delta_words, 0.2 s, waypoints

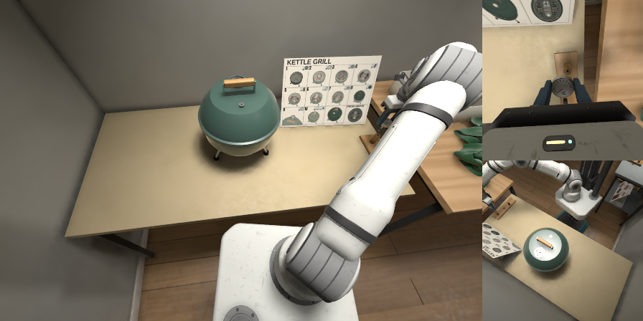R 585 606 580, 1 100 0, 99 -1 11, 42. Camera 1490, 0 84 55, 100 0 0

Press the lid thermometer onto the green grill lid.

R left 37 up 41 near 4 tipaway 0 close 9
